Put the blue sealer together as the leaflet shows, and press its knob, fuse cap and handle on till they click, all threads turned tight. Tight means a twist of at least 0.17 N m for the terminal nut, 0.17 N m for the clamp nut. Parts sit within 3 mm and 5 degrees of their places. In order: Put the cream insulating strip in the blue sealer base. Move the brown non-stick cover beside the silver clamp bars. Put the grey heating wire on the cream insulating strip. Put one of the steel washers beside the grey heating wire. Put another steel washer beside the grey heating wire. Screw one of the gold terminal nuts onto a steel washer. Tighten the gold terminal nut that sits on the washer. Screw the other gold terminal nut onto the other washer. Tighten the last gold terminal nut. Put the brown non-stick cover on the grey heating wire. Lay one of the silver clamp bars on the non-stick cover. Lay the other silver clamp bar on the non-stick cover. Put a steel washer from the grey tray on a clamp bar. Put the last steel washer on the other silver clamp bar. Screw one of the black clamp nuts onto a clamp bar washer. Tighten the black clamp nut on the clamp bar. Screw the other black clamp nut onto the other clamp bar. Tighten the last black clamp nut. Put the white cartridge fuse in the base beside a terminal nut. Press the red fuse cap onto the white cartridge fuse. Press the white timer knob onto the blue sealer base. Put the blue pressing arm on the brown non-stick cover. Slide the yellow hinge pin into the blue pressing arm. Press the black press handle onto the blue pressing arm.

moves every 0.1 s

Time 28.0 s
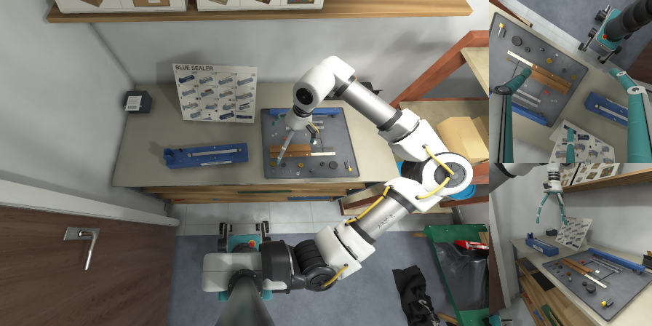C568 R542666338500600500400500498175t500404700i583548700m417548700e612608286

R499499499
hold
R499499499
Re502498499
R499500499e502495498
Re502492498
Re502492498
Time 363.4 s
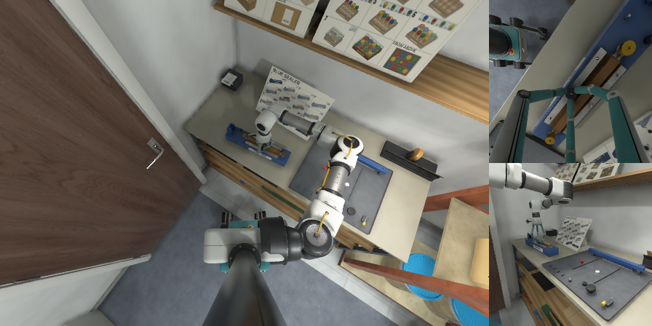C569 R525756374503600500548498587018t500485698i515508699m487507699e598668329

R500498499500570500500t500514495i475490490m519489492
R500498499500570500500t500512496i478491491m517491493
R500498500500570500500
R500498499500570500500t500514495i476489490m519491492
R501498499500570499500t500516494i474488489m522490490
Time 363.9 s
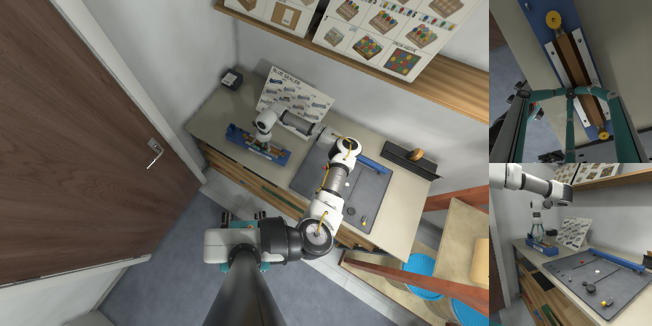C569 R525756374501600498600499502018t500484698i515508699m487506699e598671328

R501498499500570499500t500518494i473487488m523489490
R501498499500570499500e504502497
R501498499500570500500m523490490
R501497498500570500500
R501498498500570500500
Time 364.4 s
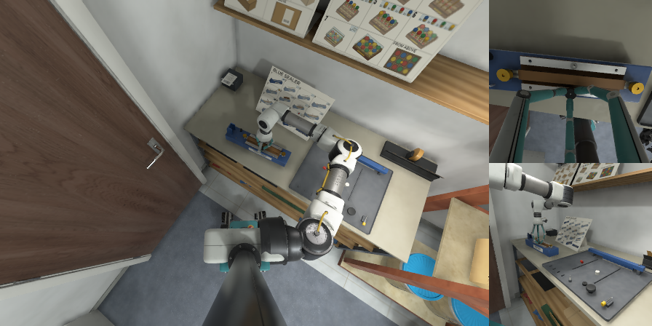C569 R525756374499600497552498415018t500484698i514508699m487506699e599673327

R501498498500570499500
R501498497500570499500
R501498497500570500500
R501498497500570500500i475487489m525491490
R501498497500570500500
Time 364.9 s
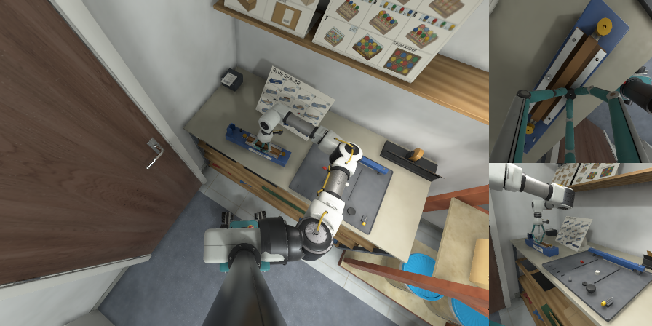C569 R525756374497600500453498412018t500485698i513509699m486506699e601676325

R500498497499570500500
R500497496499570500500t500517494i476485489m527491489e502505497
R499498496500570500500e501504498
R499498496500569500500e500504499
R499498497500563500500
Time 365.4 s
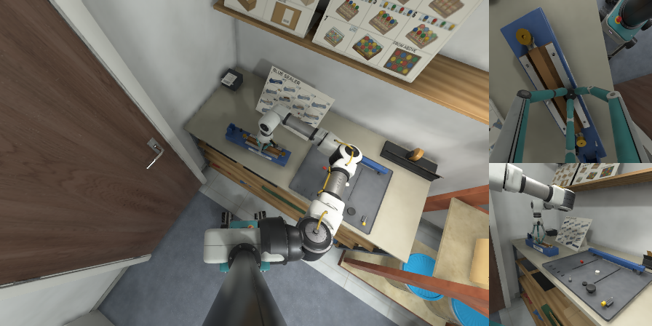C569 R525756374498600502401498486018t500485698i514508699m487507699e601678324

R499498497500554500500t500512496i481488492m520493492
R498497497500536500500t500504499i493496498m507497498
R498497497500519500500t500499500i499501500m499499500
Rt500498500i500502500m498498500
Rt500497500i501502499m498498499
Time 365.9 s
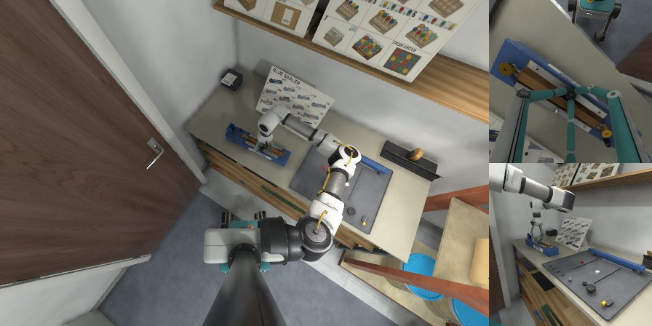C568 R525756374499600503407498537022t500484698i515509699m484510700e601679324

R499499499t500497500i502502499m499499499
Ri502502500m499500499
Rm499500500
hold
Rt500499500i501501500m498501500
Rt500498501i502501500
R499500499t500497501m498502500
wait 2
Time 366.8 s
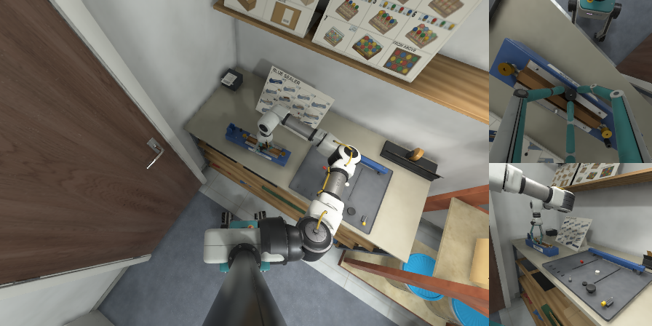C568 R525756374499600503407498536031t500478699i519512699m481511699e601679324

hold
R499498499500483500500m500500501
R499498500500465500500
R499498500500446500500
R499499500500435500500t500499501
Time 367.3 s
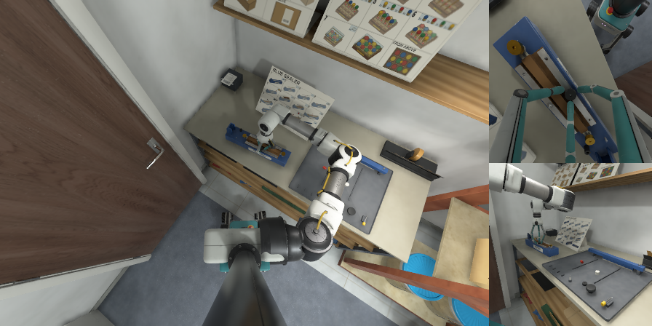C568 R525756374498600502400498494031t500478699i519512699m481511700e601679324

R499499500500429500500
R499499500500427500500
R499498500500426500500t500499500e499491503
R499499501501426500500
R499499500501426500500t500496501
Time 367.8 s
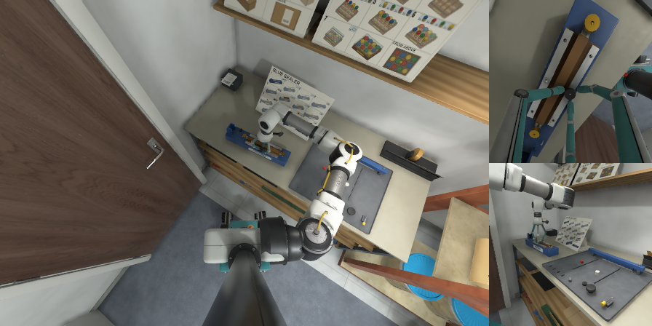C568 R525756374497600499459498409031t500478699i519512699m481511700e600676325

R499500499500426500500
R499499499500426500500
R498500500500426500500
R498500499500426500500
R498499499500426500500
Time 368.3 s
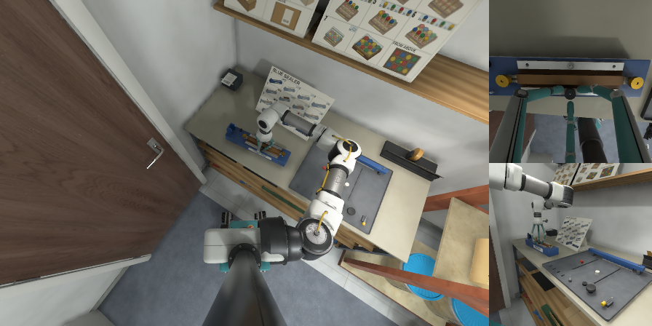C568 R525756374500600497563498422033t500477700i519512699m481511700e599673327

R499498499500426500500t500501500
R499498499500426500500
R499499499500426500500
R499499499500426500500i502499501e500491502
R499499498500425500500
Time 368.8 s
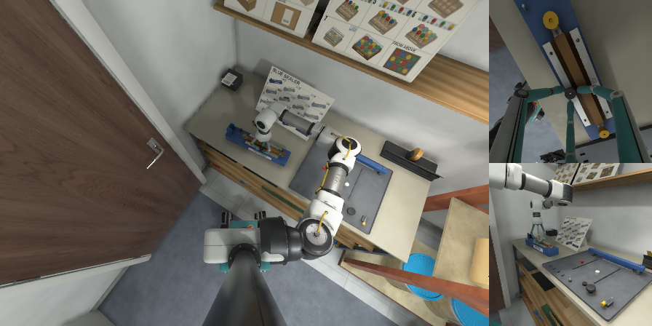C568 R525756374503600498598498521032t500478700i519512699m481511700e597671329

R499499498500425500500
R499499498500426500500
R499499499500426500500
R499499499500426500500
R499499499500427500500
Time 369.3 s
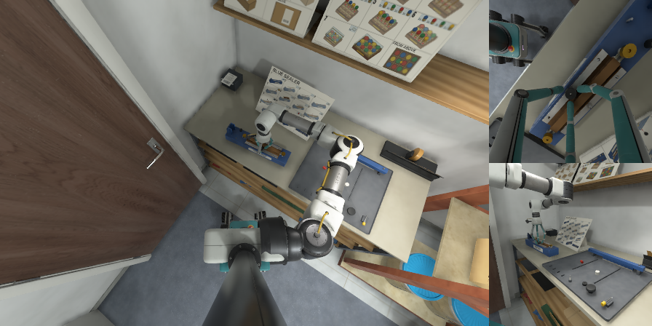C568 R525756374503600502524498597032t500478700i520511700m481511700e598668329

R499499499500434500500
R499499499500443500500t500504500i497499500m503498500
R500499499500462500500t500506500i495498500m505498500
R500499499500480500500t500506500i495498500m505498500
Rt500504500i495497500m504498500
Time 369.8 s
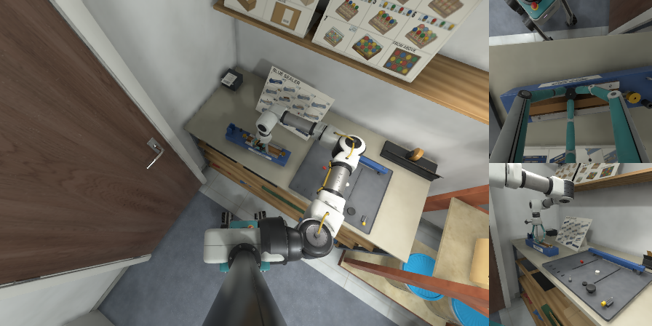C568 R525756374501600503462498592022t500483700i516509700m485509700e599667328

Rt500505498i494497498m505497498
R499499499t500510496i488493495m512493495
Rt500514495i483490493m517490493
Rt500514495i483490493m517490493
Ri483490493
R499498499500509500500m517490493
R499498499500525500500
